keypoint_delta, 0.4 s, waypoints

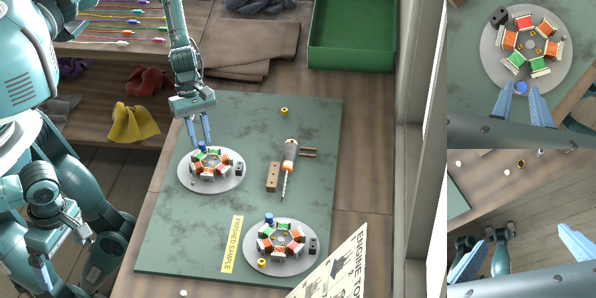R -361 1094 912, 0 100 0, -38 0 -93, 110. L -121 1244 1419, 15 91 -40, -94 0 -35, 25. Base. Camera 1301, -3 67 74, 100 5 0

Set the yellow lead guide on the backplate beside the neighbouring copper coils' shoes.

R500500500 L615462555485517543491516554 B500500500
